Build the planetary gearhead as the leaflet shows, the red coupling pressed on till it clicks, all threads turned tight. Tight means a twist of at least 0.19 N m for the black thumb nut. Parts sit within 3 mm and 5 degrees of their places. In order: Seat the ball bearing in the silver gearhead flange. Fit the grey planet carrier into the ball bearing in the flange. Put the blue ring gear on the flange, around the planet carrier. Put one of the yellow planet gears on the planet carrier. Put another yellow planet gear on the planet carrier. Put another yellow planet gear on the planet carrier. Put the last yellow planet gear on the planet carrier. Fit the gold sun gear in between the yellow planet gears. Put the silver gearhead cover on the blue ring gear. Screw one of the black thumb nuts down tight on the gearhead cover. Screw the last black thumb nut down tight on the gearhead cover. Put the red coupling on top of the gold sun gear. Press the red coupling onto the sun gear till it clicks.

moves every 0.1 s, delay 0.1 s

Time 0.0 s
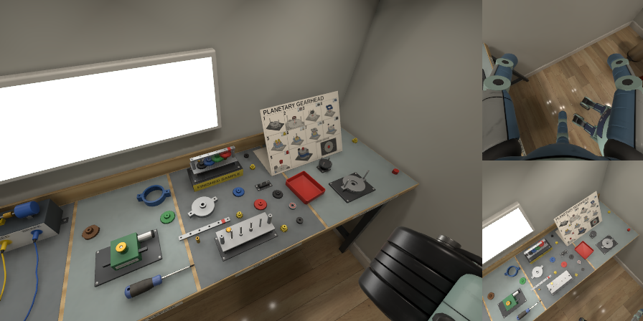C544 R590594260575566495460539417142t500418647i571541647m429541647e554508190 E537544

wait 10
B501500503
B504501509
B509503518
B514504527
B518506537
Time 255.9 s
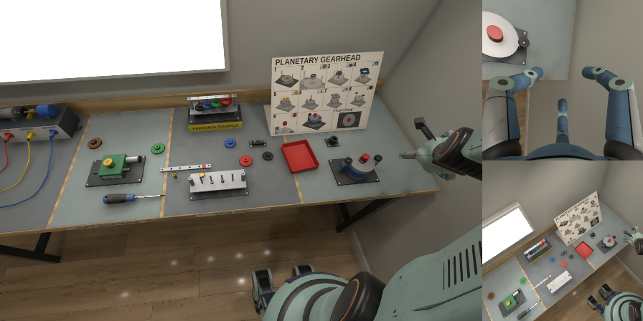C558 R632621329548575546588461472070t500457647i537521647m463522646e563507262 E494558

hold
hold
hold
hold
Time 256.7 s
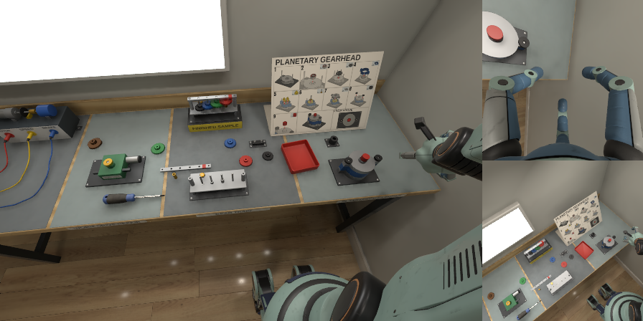C558 R632621329548575546588461472070t500457647i537521647m463522646e563507262 E494558

done
